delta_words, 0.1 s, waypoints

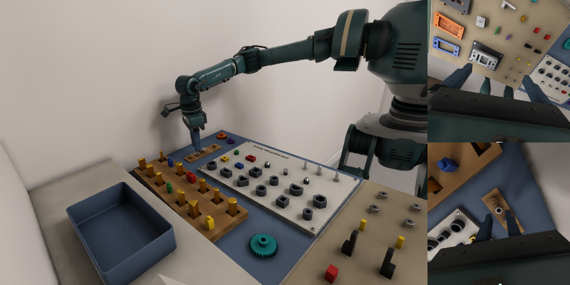R -91 373 743, 2 100 0, -34 1 94, 28. L 416 149 246, 0 100 0, -83 0 56, 110. Base. Camera 420, -4 44 90, 100 8 0

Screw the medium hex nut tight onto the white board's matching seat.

R down 11 tipleft 1 L right 0 B500500500
